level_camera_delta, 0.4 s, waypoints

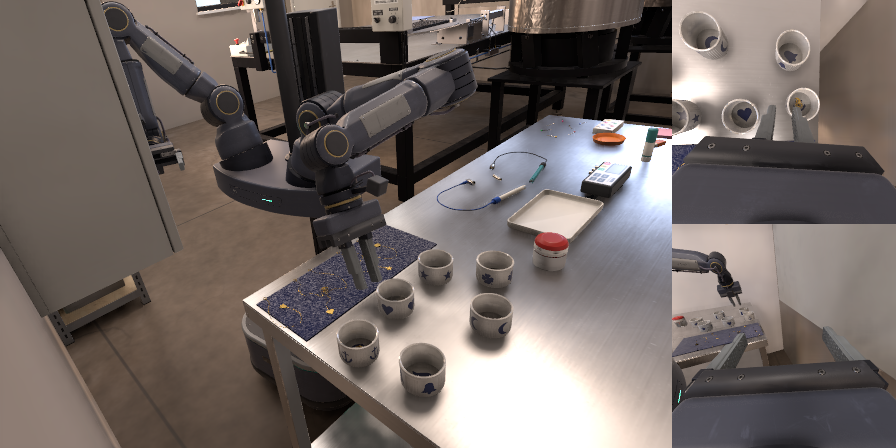R -476 341 964, 40 7 -92, -92 -2 -40, 110. L 5 429 577, 21 90 -38, -77 -8 -63, 23. Camera 545, -5 49 87, 99 11 0

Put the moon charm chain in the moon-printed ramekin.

R500500500500500500500 L469521466524481511500
